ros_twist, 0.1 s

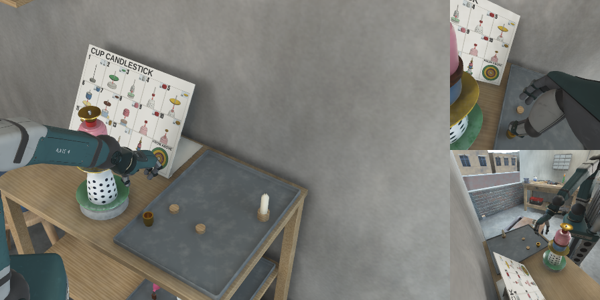R 311 386 172, -16 25 -96, 85 53 -1, 46, tips 15 16 125, 24 77 125, 6 77 125. Base. Camera 422 -650 1121, 8 76 -64, 100 -9 3

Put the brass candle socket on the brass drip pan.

twist: {linear: {x: 0.035, y: -0.031, z: -0.202}, angular: {x: 0.04, y: 0.04, z: -0.14}}
gripper: {position: 0.043}
thumb: {thumb_x: 0.000, thumb_y: -0.012, thumb_z: 0.000}
index: {index_x: 0.000, index_y: 0.000, index_z: 0.000}
middle: {middle_x: 0.000, middle_y: 0.000, middle_z: 0.000}
cmd_vel: {linear: {x: 0.000, y: 0.000}, angular: {z: 0.00}}
